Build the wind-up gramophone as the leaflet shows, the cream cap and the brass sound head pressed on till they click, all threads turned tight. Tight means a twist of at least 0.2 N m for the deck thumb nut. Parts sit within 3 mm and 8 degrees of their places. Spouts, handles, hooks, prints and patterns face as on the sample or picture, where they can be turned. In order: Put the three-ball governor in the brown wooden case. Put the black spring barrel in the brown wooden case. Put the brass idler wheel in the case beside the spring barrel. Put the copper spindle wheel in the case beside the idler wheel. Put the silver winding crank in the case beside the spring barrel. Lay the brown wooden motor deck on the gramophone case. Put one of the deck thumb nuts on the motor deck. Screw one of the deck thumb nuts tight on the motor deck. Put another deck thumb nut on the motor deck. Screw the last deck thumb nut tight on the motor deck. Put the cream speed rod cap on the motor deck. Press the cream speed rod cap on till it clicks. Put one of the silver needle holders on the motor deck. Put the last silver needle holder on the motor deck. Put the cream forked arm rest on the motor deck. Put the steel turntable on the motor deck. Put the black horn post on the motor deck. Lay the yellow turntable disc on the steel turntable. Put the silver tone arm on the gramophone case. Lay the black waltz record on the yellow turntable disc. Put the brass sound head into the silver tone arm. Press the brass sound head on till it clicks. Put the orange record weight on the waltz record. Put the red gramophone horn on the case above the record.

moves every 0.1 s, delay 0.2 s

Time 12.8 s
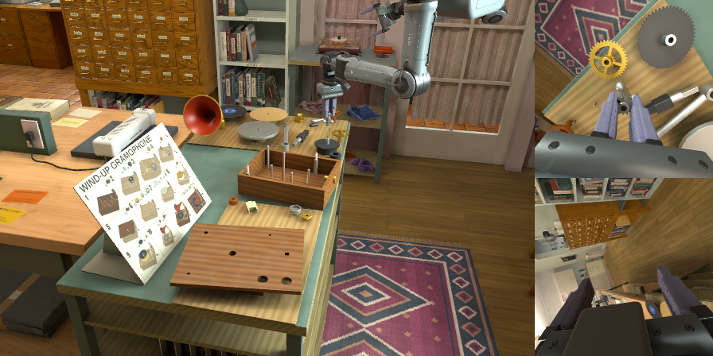C529 R614603788437547562539588472094e738583757 L561671682501600500408501462020e618614611

L470494456499512500500
L469494456500512500500
L469494456500513500500
L469494455500513501500
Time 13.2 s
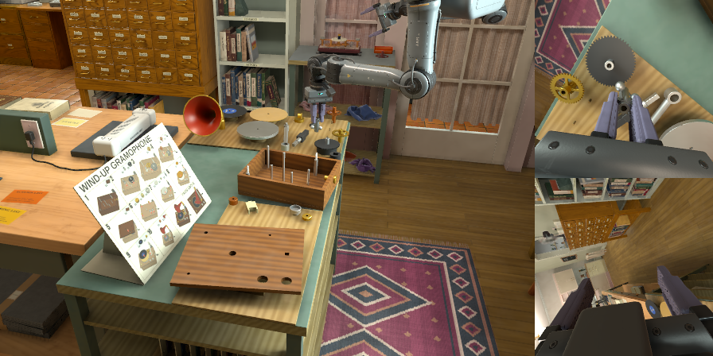C529 R614603788437547562539588472094e738583757 L548669662501600500402501480020e623613612

L469494455499512501500
L470495455499512500500
L469495455500512500500
L469495455500512500500
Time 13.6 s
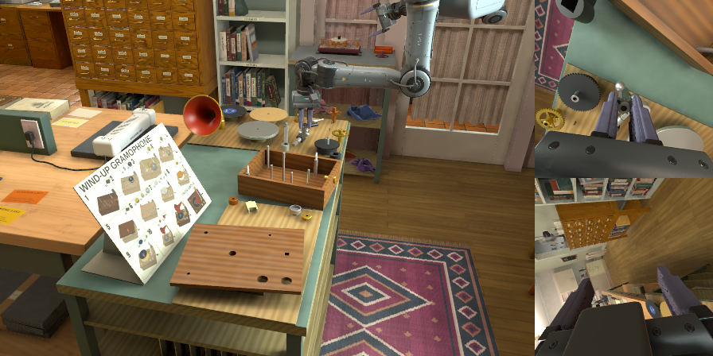C529 R614603788437547562539588472094e738583757 L535666642500600500400500499020e621614618

L469495455499513500500
L469497456499513501500
L470500456500512501500
L471503456500512500500
